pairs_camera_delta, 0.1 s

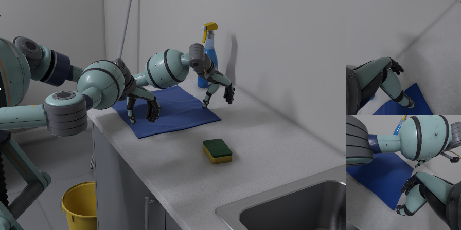R -103 10 1567, -3 89 46, 84 -23 50, 40, tips 15 19 124, 21 74 125, 4 74 125, -12 75 122. L 157 -44 1691, -9 82 57, -88 19 -43, 86, tips 15 4 125, 21 -97 125, 4 -97 125, -13 -98 121. Camera 807, 3 -89 -46

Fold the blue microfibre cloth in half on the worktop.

R: position x=-1 y=+15 z=+9 grip=+1 thumb thumb_x=+0 thumb_y=+0 thumb_z=+1 index index_x=+0 index_y=+1 index_z=+0 middle middle_x=+0 middle_y=+0 middle_z=+0 ring ring_x=+0 ring_y=+0 ring_z=+0 | L: position x=-1 y=+16 z=+8 rotation rx=+0.0 ry=+0.0 rz=-0.1 grip=+1 middle middle_x=+0 middle_y=+0 middle_z=+0 ring ring_x=+0 ring_y=+0 ring_z=+0
